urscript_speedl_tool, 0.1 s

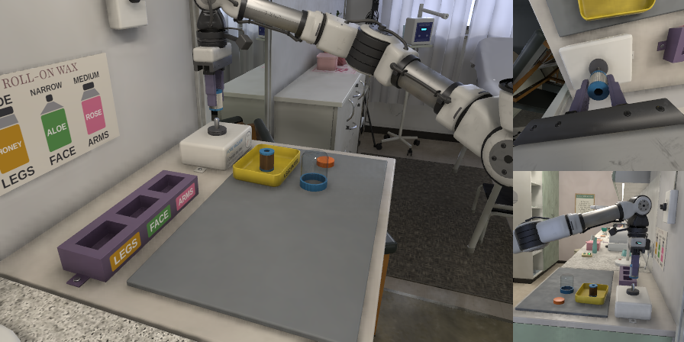R -97 239 892, 0 100 0, -31 0 -95, 31. Base. Camera 385, 0 43 90, 100 0 0

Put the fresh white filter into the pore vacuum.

speedl(in_tool([-0.004, -0.001, 0.074, 0.00, 0.00, 0.00]), a=5)
rq_move(255)
set_base([0.000, 0.000, 0.00])
